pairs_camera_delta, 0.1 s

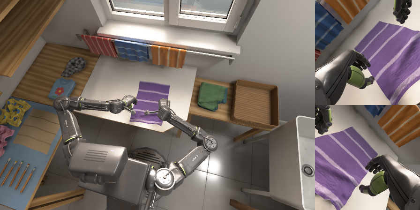R 32 26 1083, 6 38 92, -2 -92 38, 50, tips 15 14 124, 21 79 125, 4 79 125, -13 80 122, -28 82 109. L -172 7 1112, 7 40 92, -42 84 -34, 30, tips 15 -24 124, 21 -69 125, 4 -69 125, -12 -70 121, -27 -72 109. Base. Camera 1887, -7 -39 -92

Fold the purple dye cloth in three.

R: position x=-1 y=+1 z=+2 rotation rx=+0.0 ry=+0.0 rz=-0.1 grip=+4 thumb thumb_x=+0 thumb_y=-3 thumb_z=+0 index index_x=+0 index_y=+3 index_z=+0 middle middle_x=+0 middle_y=+3 middle_z=+0 ring ring_x=+0 ring_y=+3 ring_z=+0 little little_x=+0 little_y=+3 little_z=+0 | L: position x=+0 y=+1 z=+2 rotation rx=+0.0 ry=+0.0 rz=+0.0 grip=+7 thumb thumb_x=+0 thumb_y=+6 thumb_z=+0 index index_x=+0 index_y=-6 index_z=+0 middle middle_x=+0 middle_y=-5 middle_z=+0 ring ring_x=+0 ring_y=-6 ring_z=+0 little little_x=+0 little_y=-5 little_z=+0 | base forward=+0 left=+0 turn_left=+0.0
